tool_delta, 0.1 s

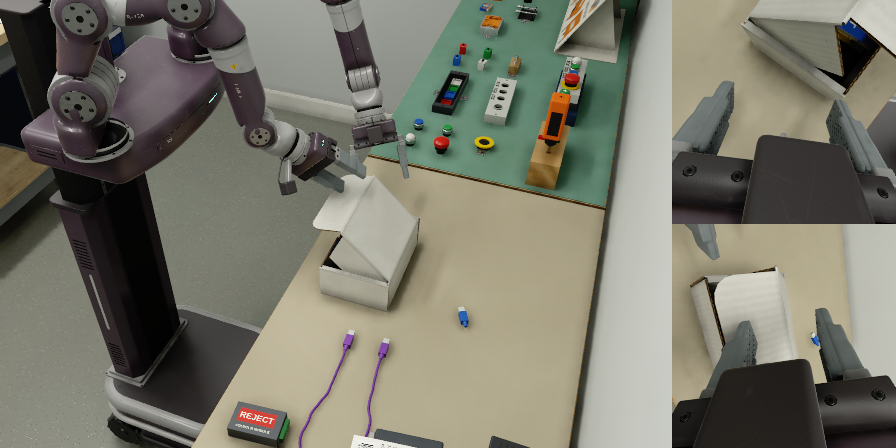R 24 855 1102, 77 63 12, 64 -73 -25, 58. L 102 937 1208, 20 81 -55, -98 18 -10, 90. Base. Camera 1059, 0 66 75, 100 0 0

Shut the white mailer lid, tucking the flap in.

R500500501500500500501 L507496511485496513500 B500500500
